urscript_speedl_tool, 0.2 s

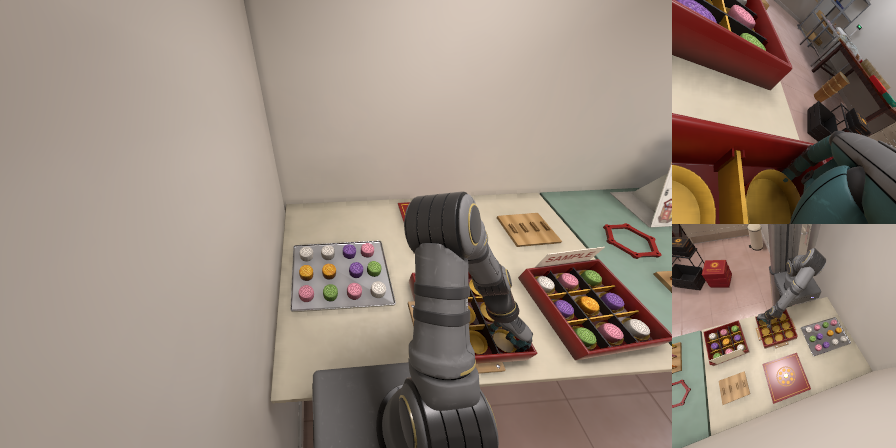R 433 709 248, 1 100 -1, 75 -2 -66, 35, tips 13 7 104, 13 73 105, 5 37 54. Base. Head -5 48. Camera 732, 0 74 67, 100 0 0

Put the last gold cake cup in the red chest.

speedl(in_tool([0.003, -0.003, -0.044, 0.00, 0.00, 0.00]), a=5)
rq_move(139)
set_thumb([0.000, -0.014, -0.001])
set_index([0.001, 0.008, 0.000])
set_middle([0.000, 0.000, 0.000])
set_base([0.000, 0.000, 0.00])
set_head([0.00, 0.00])
